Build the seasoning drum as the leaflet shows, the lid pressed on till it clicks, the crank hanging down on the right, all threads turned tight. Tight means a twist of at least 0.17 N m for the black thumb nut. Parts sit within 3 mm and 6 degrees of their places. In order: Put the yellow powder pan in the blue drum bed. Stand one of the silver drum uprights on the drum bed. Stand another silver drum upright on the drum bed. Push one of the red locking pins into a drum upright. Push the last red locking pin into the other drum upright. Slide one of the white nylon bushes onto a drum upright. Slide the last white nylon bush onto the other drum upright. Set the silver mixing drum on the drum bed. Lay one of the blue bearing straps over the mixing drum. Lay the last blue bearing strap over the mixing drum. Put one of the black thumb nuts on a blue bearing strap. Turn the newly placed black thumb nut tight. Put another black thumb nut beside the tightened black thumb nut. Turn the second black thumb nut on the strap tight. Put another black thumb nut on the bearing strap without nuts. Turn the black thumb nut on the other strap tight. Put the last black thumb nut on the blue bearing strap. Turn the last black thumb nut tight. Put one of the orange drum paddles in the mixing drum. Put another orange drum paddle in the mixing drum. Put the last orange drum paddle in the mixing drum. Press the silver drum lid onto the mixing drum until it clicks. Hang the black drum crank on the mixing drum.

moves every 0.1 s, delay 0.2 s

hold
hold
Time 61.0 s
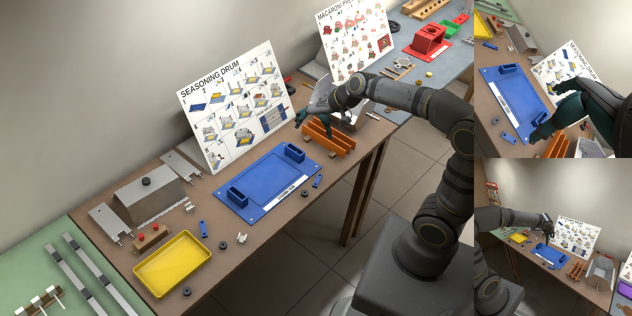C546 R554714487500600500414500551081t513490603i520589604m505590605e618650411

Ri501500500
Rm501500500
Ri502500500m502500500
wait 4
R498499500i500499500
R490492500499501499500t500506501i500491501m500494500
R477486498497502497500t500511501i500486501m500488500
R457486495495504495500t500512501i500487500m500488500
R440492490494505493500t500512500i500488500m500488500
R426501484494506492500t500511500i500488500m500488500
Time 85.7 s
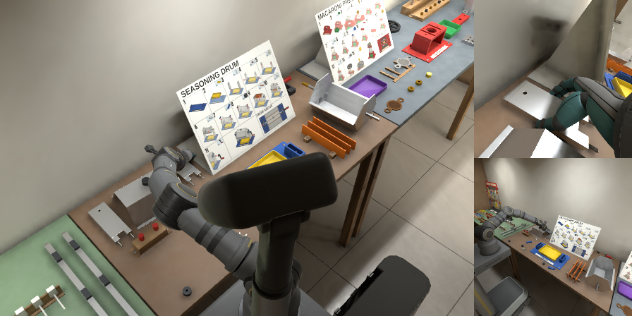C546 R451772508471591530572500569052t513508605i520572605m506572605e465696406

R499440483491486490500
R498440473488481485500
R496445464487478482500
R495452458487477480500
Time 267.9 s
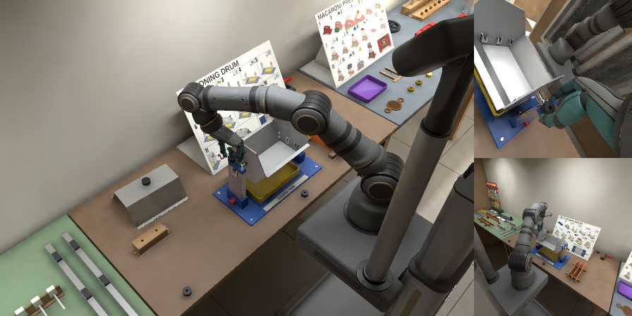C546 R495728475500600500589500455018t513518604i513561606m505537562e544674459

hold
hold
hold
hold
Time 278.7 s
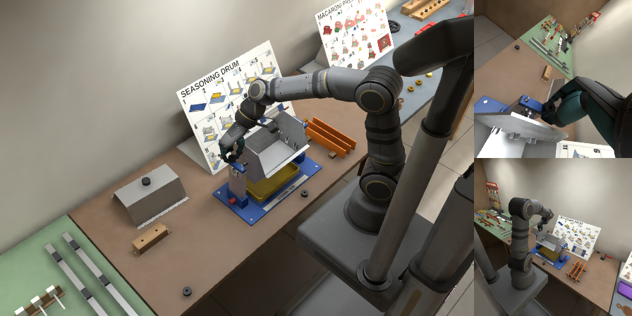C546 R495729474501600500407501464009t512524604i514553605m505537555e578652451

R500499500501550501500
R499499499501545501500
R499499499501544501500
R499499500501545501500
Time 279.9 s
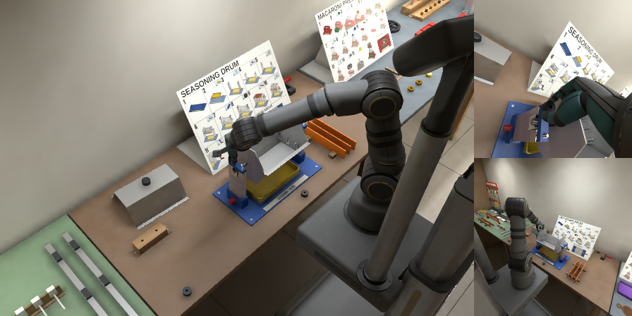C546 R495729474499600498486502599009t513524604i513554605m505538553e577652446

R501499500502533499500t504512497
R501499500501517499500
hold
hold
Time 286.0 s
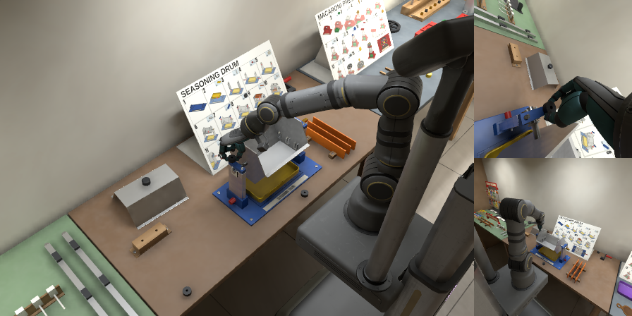C546 R495729474500600500403500523007t507526603i514553605m506537553e588650445

R500499501500513500500t515531485
R500499501500513500500
R500499501500513500500
R500499501500513500500
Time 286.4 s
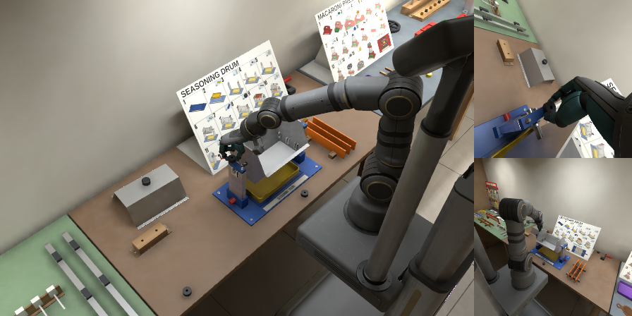C546 R495729474500600500407500536007t507526603i514553605m506537553e588650444

R500499501500513500500
R500499501500515500500t516531484
R500499501500521500500
R500499501500527500500
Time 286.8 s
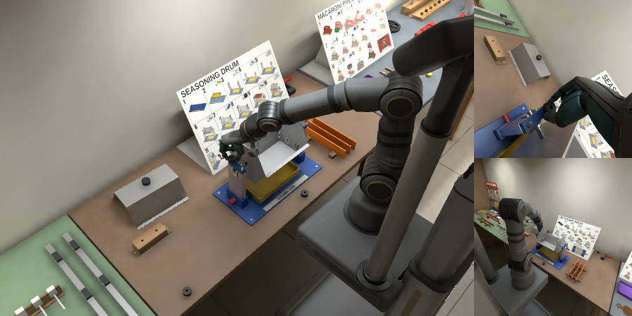C546 R495729474501600500412500548007t507526603i514553605m506537553e588650444

R500500501500496500500
Rt517531484
hold
hold
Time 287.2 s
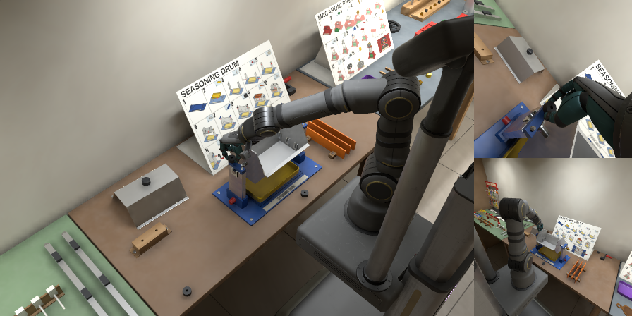C546 R495729474501600499419501559007t508526603i514553605m506537553e587650444

hold
R500499500t511526489i503477490
R500498500t505510497i501491497
Rt499500500i500501500
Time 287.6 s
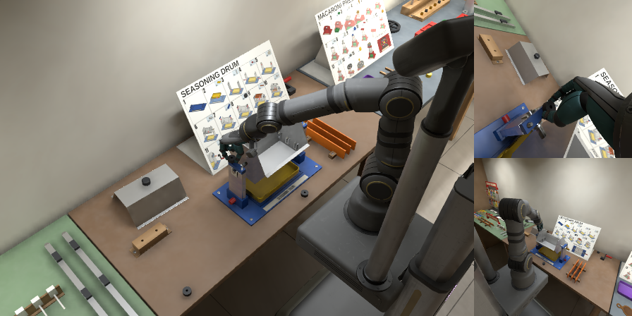C546 R495729474501600500413501550007t511526604i514553605m506537553e588650444

Rt500499500i500501500
Rt501499500i500501500
Rt501498500i500501500
Rt501495500i500505500m500500501
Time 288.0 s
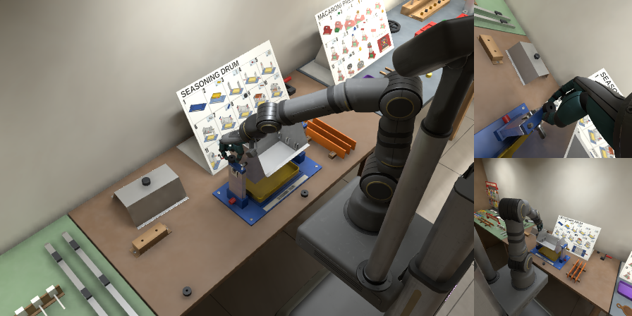C546 R495729474501600500414501550011t510523604i514556605m506537553e588650444

Rt502493500i499506500m500499505
Rt502496500i499504500m500498506
Ri499501500m500499506
Rm500500505
Ri500499500
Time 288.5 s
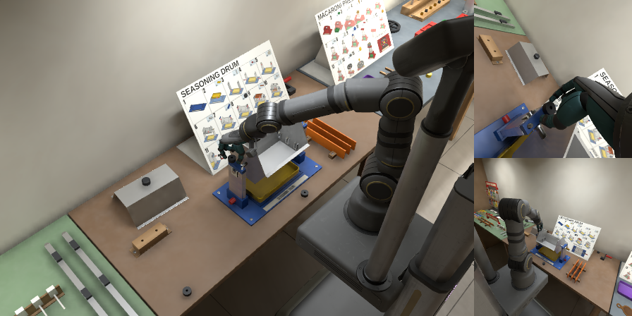C546 R495729474501600500414501550019t512517604i513561605m506536557e588650444

Ri500499500
hold
R500497501
R500488501
R500478501
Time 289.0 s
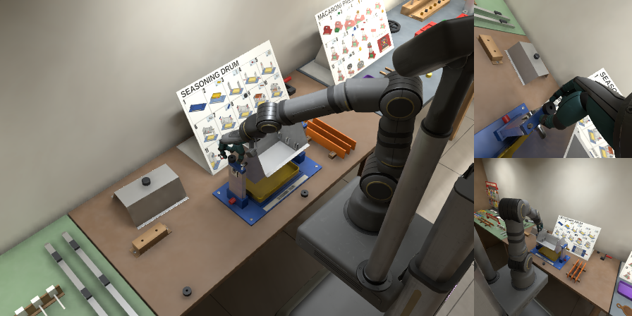C546 R495729474501600500414501550018t512517604i513560605m506536562e588650444

R501479501
R501486501
hold
R500498501
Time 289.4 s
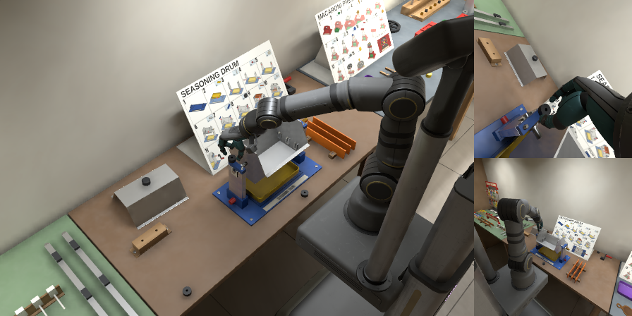C546 R495724474500600500414500550018t512517604i513560605m506536562e590650443

hold
hold
R497491493500496500500t501499500i500502500
R492485482500491500500
R485484464500483500500t500499500
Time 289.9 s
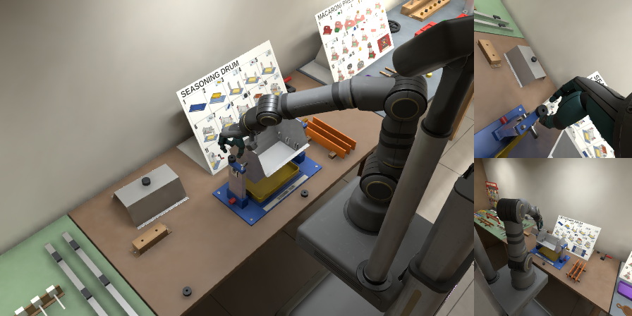C546 R495723474501600500414501550018t512517604i513560605m506536562e590650443

R479489448500476500500
R475499435500469500500
R472507429500464500500
R472514428499461500500
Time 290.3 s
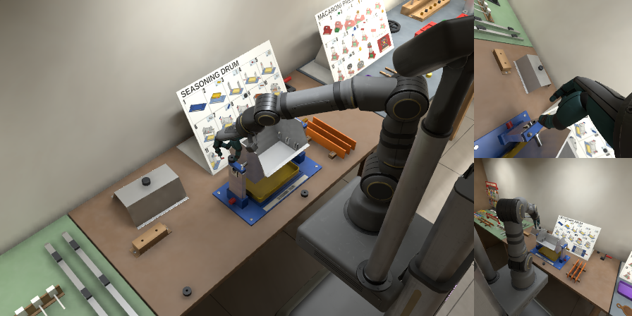C546 R492719465501600500408501538020t513517604i513562605m506536562e590650442

R472518429499459501500
R474522432499458501500
R475525434499457501500
R476529436499457501500
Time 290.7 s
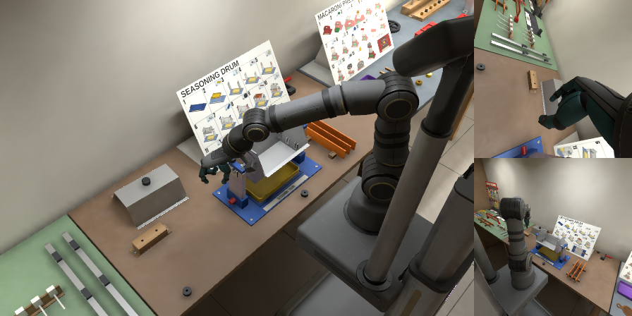C546 R483722444501600501400501500020t513517604i513562605m506536562e583651443

R476532438499457501500
R476537439499457501500
R476541441499458500500
R477548443499458500500
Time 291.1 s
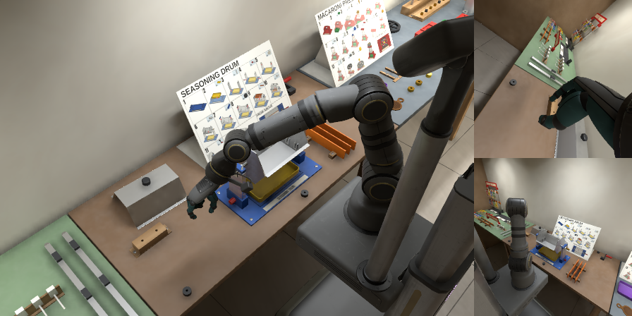C546 R475730423501600501410501456020t513517604i513562605m506536562e570654446

R479554446498460500500
R483558454498463501500
R487559464498468501500
R491553476499475501500
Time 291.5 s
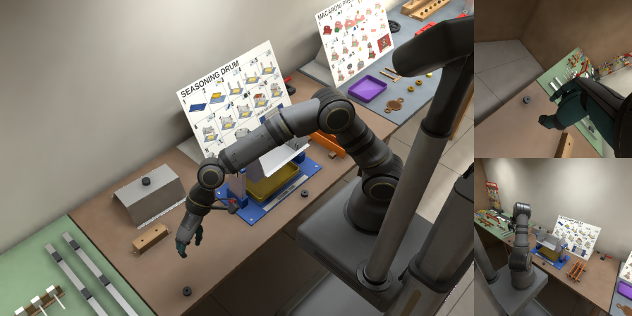C546 R468744405501600501438502422020t513517604i513562605m506536562e551666448

R495545486499482501500
R497531493500489501500
R499519497
R500509499500497500500
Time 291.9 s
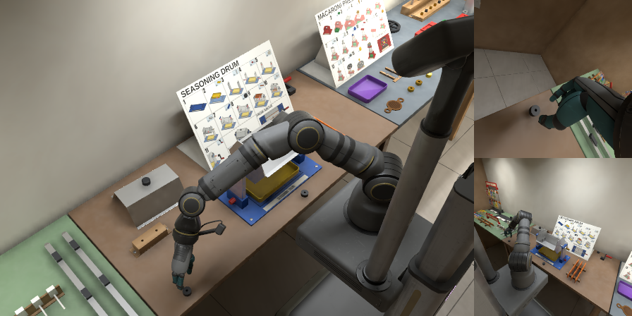C546 R464760396500600500464500407020t513517604i513562605m506536562e537681448

hold
hold
hold
hold
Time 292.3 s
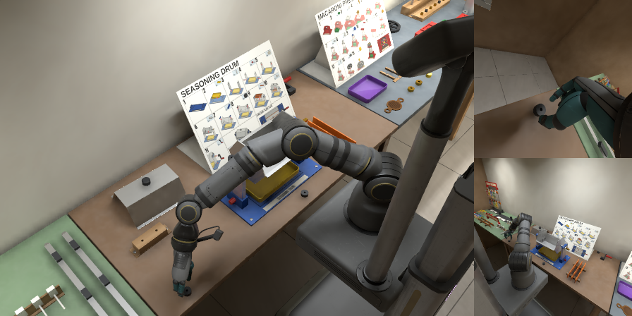C546 R464765395500600500469500405020t513517604i513562605m506536562e535685448

R502506500
R503513500
R503518500
R502517500
R501512501
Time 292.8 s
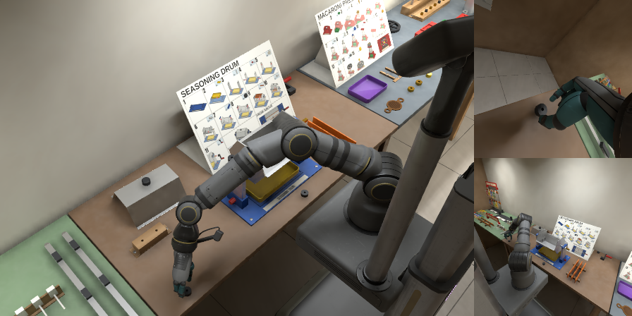C546 R464767395500600500469500405020t513517604i513562605m506536562e535686448

hold
hold
hold
hold
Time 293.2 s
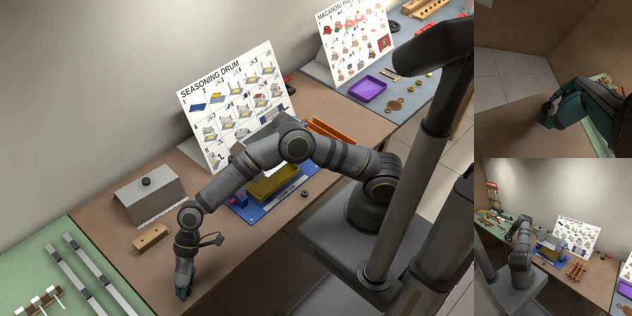C546 R465772395500600500469500405020t513517604i513562605m506536562e533688448

Rt500505500i500496500
hold
Ri500496500
Rt500503500i500496500
Rt500503500i500496500
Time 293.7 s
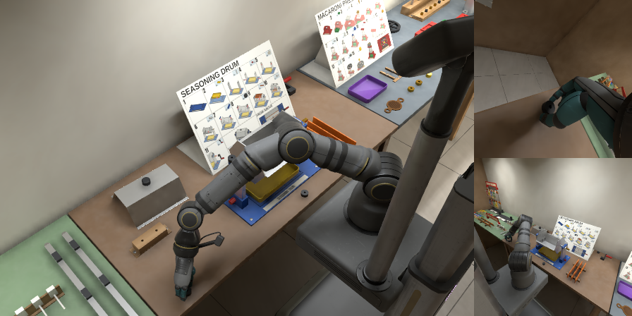C546 R465772395500600500469500405015t513520604i513559605m506536562e533688448

Rt500503500i500496500
Rt500503500i500496500
Ri500497499
Rt501507498i501492498m500501498
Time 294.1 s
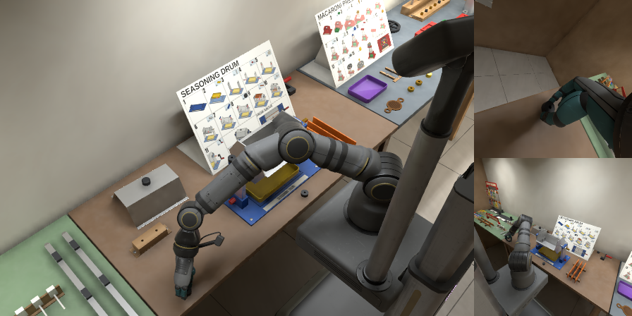C546 R465772395500600500469500405011t513523604i513556605m506536562e533688448

Rt501512496i502488496m500500497
R501492500t501512496
R501480501t501513496i502487496m500500497
R504464507500498501500
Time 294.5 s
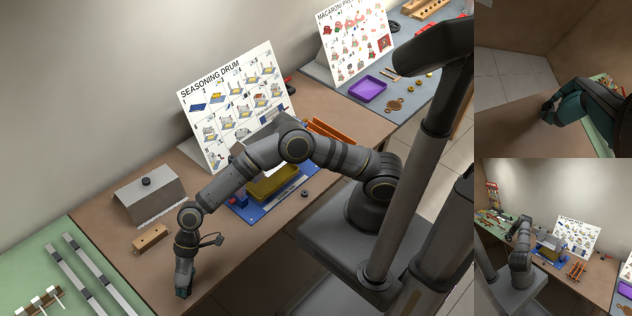C546 R465772395500600500469500405009t513524604i513554605m506536560e533688448

R510451519500496501500m500500497
R517443534500492500500e525463517
R524442547500490500500
R530445556500487500500m500500498
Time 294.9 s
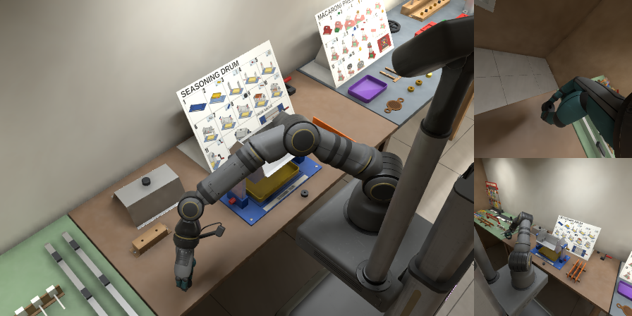C546 R466761397499600500472500404009t513524604i514554605m506536556e536683449

R533448562500485499500
R535452566500484499500
R536454568500484499500m500501498
R537457570500483499500
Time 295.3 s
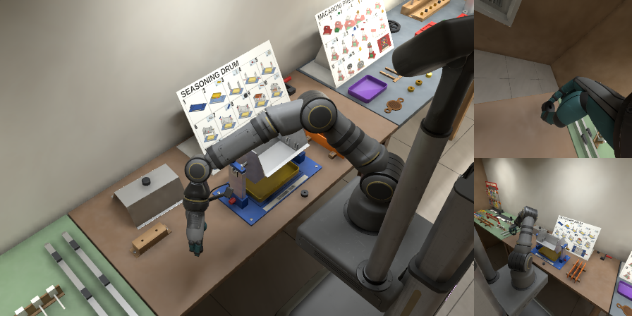C546 R474745413499600500484500401008t513524604i514554605m506536554e546672457

R538460571500483499500
R538462572500483499500
R539465573500484499500
R538470572500485499500
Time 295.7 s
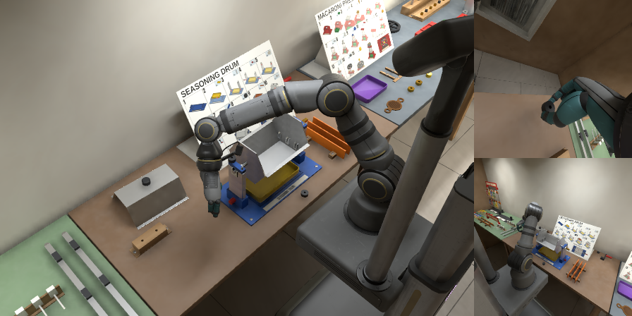C546 R485732434499600500501500400009t513524604i514554605m506537553e557665463

R537476569500487499500
R532487560500489499500
R526498548500492499500
R518506534500494499500
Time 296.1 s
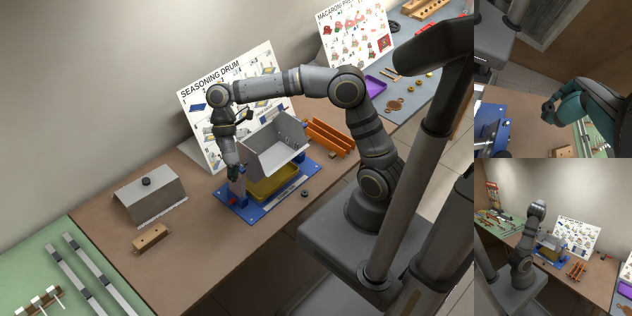C546 R497723455499600500516500401009t513524604i514554605m506537553e565661467

R511508521
R506505512
hold
hold
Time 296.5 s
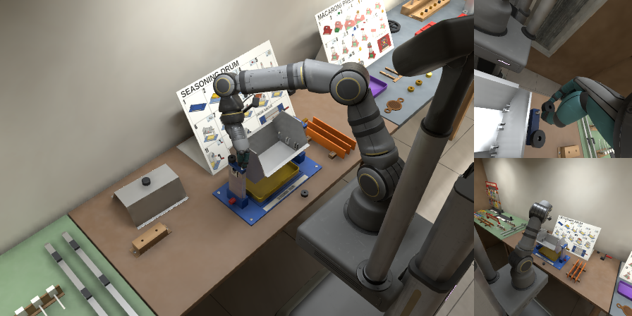C546 R502724466499600500523500403009t513524604i514554605m506537553e567661470

R501500501
Rt503512497
hold
hold
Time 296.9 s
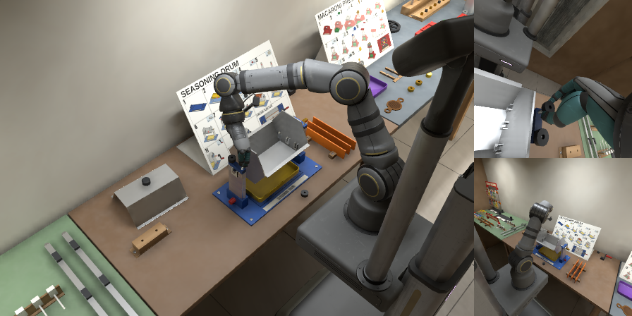C546 R503724467500600500523500403009t513524604i514554605m506537553e567661470

R500501501
R499503501
R499506501500501500500
R499506501
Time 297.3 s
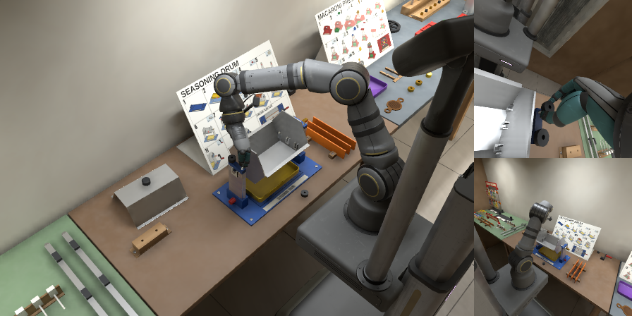C546 R503724467500600500523500403009t514524604i514554605m506537553e567661470

R500506501
R500505501
R500505501
R500505500
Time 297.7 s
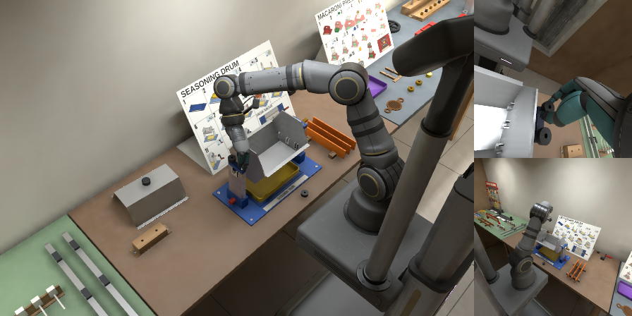C546 R502726467500600500522500402009t514524604i514554605m506537553e567662471

R500505500
R501504500
hold
Rt500513496i501488496
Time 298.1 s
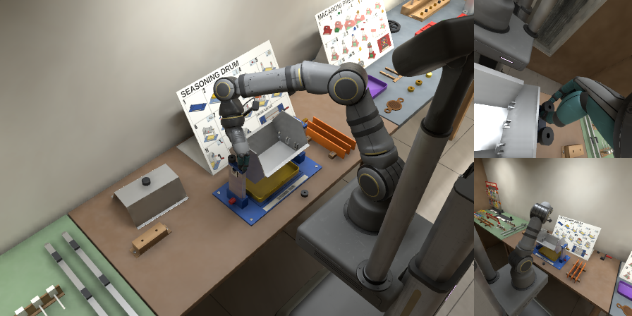C546 R502728467500600500522500402009t514524604i514554605m506537553e567662471

hold
R500501501
hold
R500501501
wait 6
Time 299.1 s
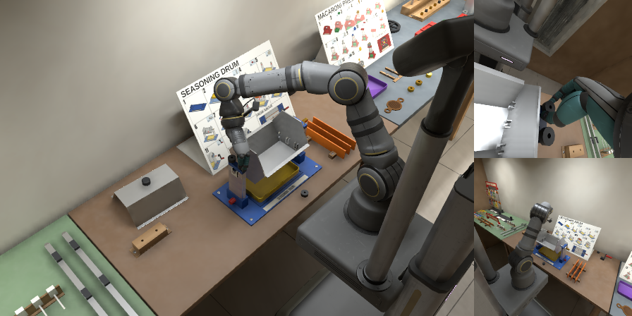C546 R503728467500600500522500402009t513524604i513554605m506537553e567662471

hold
hold
hold
hold
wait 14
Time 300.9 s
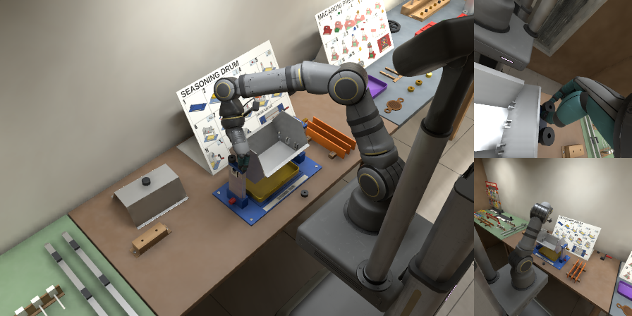C546 R503728467500600500522500402009t513524604i513554605m506537553e567662471

hold
hold
hold
Rt500512497
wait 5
Re498499496
Re495497489
Re492496482
Re490495478
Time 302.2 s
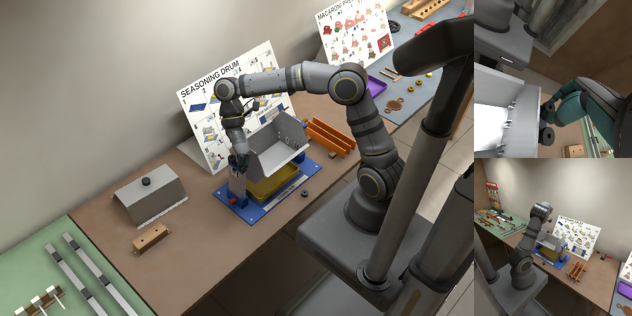C546 R503728467500600500522500402009t513524604i513554605m506537553e567662471

Re490496476
Re489497477
Re489498477
Re489499478
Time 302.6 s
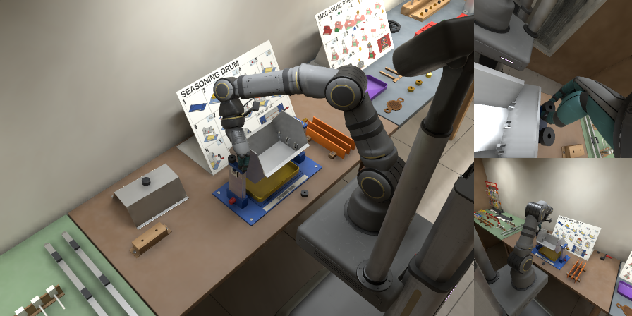C546 R503728467500600500522500402009t513524604i513554605m506537553e564661465

Re489500478
Re489501478
Re488502477
Re487503477
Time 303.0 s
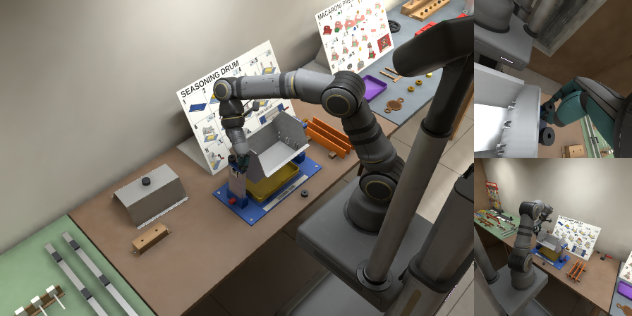C546 R503728467500600500522500402009t513524604i513554605m506537553e561660458

Re487504477
R500501501501507500500
R500501501501516500500
R500501501501534500500
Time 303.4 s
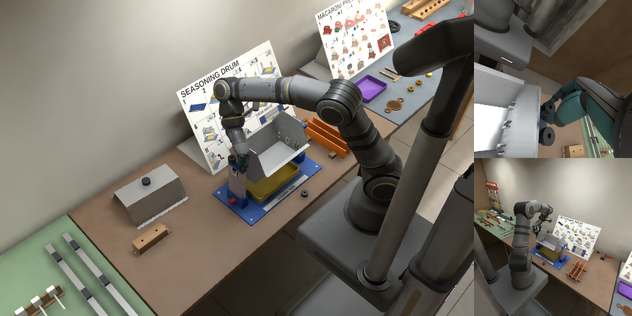C546 R503728467500600500522500402009t513524604i513554605m506537553e557661452

R500501501500552500500
R500500501500567500500
R500500501500575500500
R500501501499578501500
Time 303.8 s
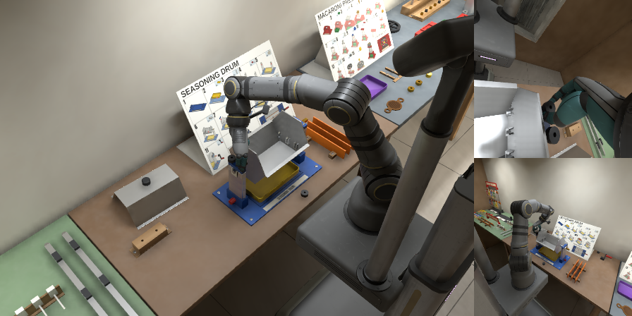C546 R503728467500600501487501401009t512524604i513554605m506537553e561658449

R500501501499578501500
R501501502499574501500
R501501501500568501500
R500501501500562501500
